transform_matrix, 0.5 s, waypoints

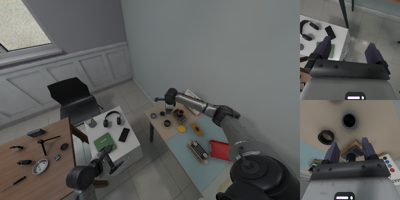R 468 -466 89, 0 1 -100, 71 -71 -1, 62. L 427 17 163, 13 -68 -72, -98 0 -18, 94. Base. Camera 217 -51 769, 48 -42 -77, -66 -75 0
right matrix: 0.705 0.709 -0.002 0.468 0.709 -0.705 0.009 -0.466 0.005 -0.008 -1.000 0.089; gripper: 0.062
left matrix: -0.122 -0.984 0.128 0.427 -0.733 0.002 -0.680 0.017 0.669 -0.176 -0.722 0.163; gripper: 0.094
base: 0.000 0.000 0.000

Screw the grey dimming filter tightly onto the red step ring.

right matrix: 0.030 1.000 0.001 0.496 1.000 -0.030 0.002 -0.444 0.002 0.001 -1.000 0.050
left matrix: -0.122 -0.984 0.127 0.426 -0.733 0.003 -0.680 0.017 0.669 -0.176 -0.722 0.163
